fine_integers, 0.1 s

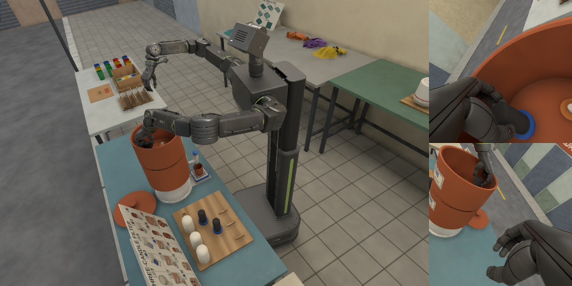R 520 -359 1185, 0 0 -100, 71 71 0, 22, tips 13 22 105, 20 57 105, 5 56 105, -8 34 56, -18 33 50. L 605 -6 1087, -1 2 -100, -88 47 2, 29, tips 14 -20 104, 20 -61 105, 4 -61 105, -8 -33 53, -18 -33 48. Base. Camera 456 964 1858, -13 -74 -66, -96 27 -11
51997,-35921,118527,-11992,-29004,48,2211,1256,2177,10490,2019,5670,10502,515,5625,10499,-821,3405,5556,-1804,3255,5011,60471,-552,108722,-16105,26970,283,2911,1363,-1951,10421,1981,-6129,10544,446,-6116,10495,-805,-3349,5347,-1772,-3286,4808,0,0,0

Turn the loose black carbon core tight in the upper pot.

51992,-35975,118513,-11996,-29002,56,2241,1258,2112,10418,2019,5654,10499,512,5630,10496,-827,3378,5521,-1771,3258,4945,60584,-469,108741,-6977,30604,155,1386,1359,-3685,9914,1873,-5002,10232,454,-5185,10174,-808,-3352,5220,-1686,-3289,4653,-4,-5,1
